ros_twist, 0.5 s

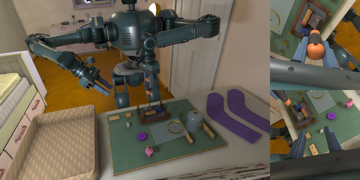R 411 -214 231, 22 69 -69, 95 -31 0, 41. L 372 -11 200, 0 0 -100, -95 -31 -1, 30. Base. Camera 993 -201 590, -82 15 -55, 23 97 -7

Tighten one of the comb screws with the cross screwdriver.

right_twist: {linear: {x: 0.000, y: 0.000, z: 0.000}, angular: {x: 0.00, y: 0.00, z: 0.00}}
right_gripper: {position: 0.041}
left_twist: {linear: {x: 0.003, y: 0.002, z: 0.000}, angular: {x: 0.01, y: 0.01, z: -2.01}}
left_gripper: {position: 0.000}
cmd_vel: {linear: {x: 0.000, y: 0.000}, angular: {z: 0.000}}
